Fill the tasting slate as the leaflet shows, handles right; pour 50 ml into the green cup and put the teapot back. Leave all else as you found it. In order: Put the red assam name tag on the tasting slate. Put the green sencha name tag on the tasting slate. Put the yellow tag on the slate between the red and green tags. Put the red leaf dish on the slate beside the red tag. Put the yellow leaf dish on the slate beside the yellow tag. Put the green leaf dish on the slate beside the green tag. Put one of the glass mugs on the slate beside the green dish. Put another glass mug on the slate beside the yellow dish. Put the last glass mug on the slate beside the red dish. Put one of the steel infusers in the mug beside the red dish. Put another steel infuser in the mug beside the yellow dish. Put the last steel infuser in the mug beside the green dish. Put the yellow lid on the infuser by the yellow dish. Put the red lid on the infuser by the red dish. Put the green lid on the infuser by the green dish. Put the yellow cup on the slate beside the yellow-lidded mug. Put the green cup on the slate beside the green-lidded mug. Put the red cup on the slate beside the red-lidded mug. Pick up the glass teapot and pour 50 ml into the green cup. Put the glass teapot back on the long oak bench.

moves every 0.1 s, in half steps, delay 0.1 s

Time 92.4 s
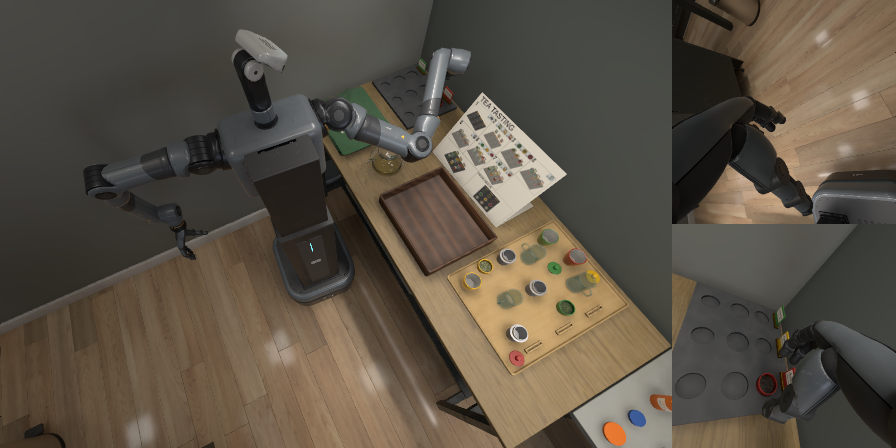C565 R586739523501600502512498599065t517506624i527588625m506588625r487540566e550719418 L322829375553585506556460572096t517513622i529394623m506393625r482393621e311692372

R466430460500538500500
R466430460500538500500
R469436463499534502500e495508496
R474446469499530502500e497516510
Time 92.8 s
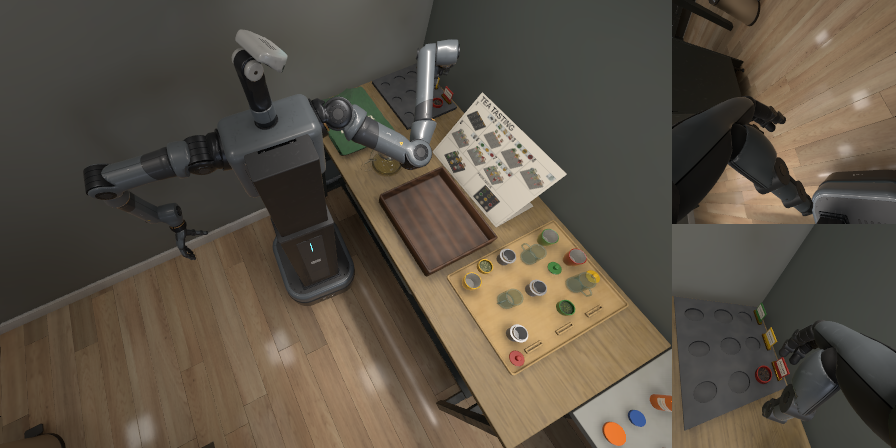C565 R578724514501600502539498592065t517506624i527588625m506588625r487540567e549719413 L322829375553585506556460572096t517513622i529394623m506393625r482393621e311693372

R480460477499522502500e499506507
R487474484497516500500e503496503
R494488492
R498496499
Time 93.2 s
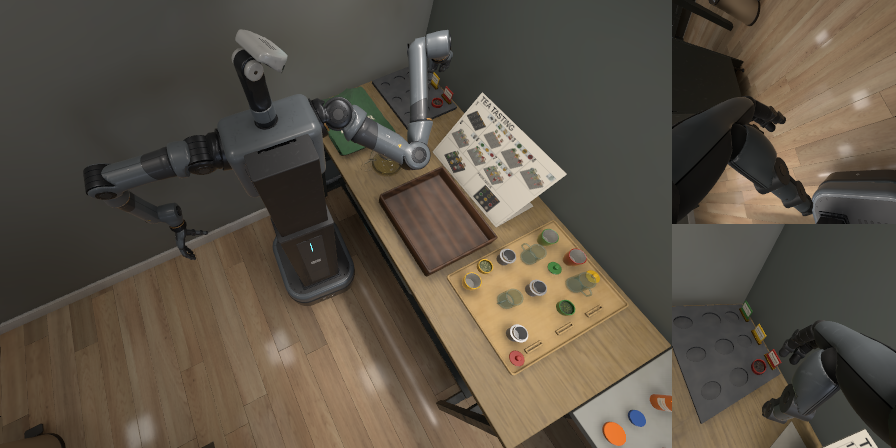C565 R574717509501600501552498585065t517506624i527588625m506588625r487540567e549720413 L322829375553585506556460572096t517513622i529394623m506393625r482393621e312693372

hold
hold
B499500499
B494500493
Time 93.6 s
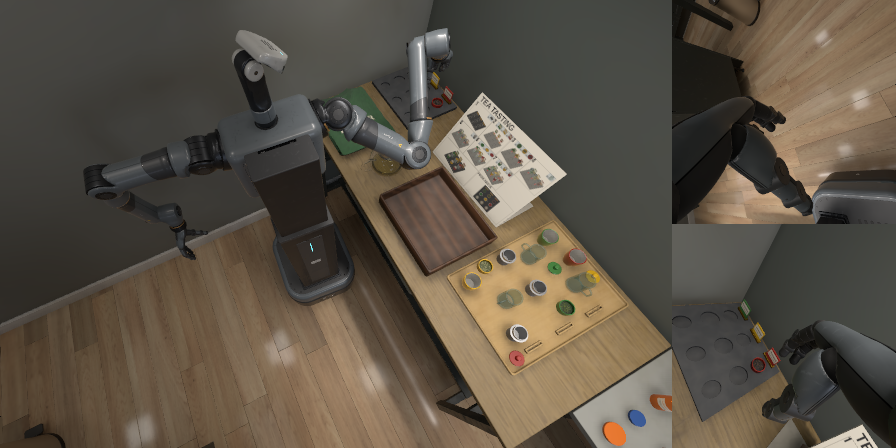C565 R574716509501600501552499585065t517506624i527588625m506588625r487540567e549720414 L322829375553585506556460572096t517513622i529394623m506393625r482393621e312692372

R501500498 B483500481
L501500498 B471501466
R507498488 L503498497 B459502452
B450503442
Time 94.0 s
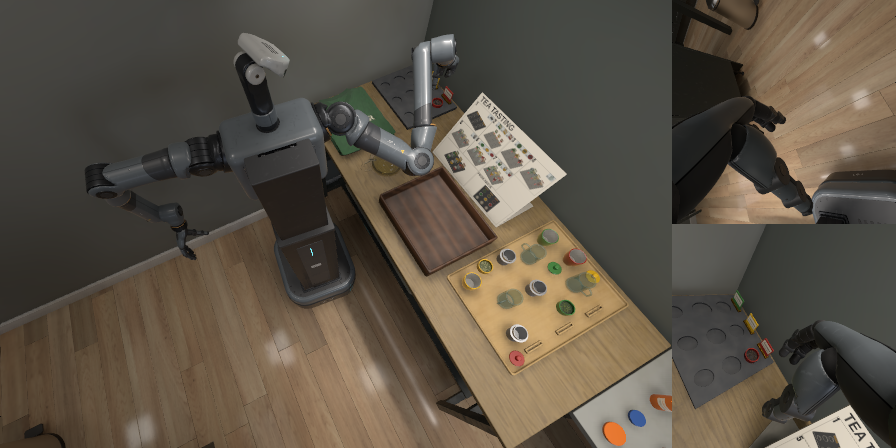C565 R584716492501600500558499582065t517506624i527588625m506588625r487540567e554720393 L324829376553585502561460569096t517513622i529394623m506393625r482393621e314693373

R504500491 B442504435
B438504431
R498498496 B435504429
B435504429
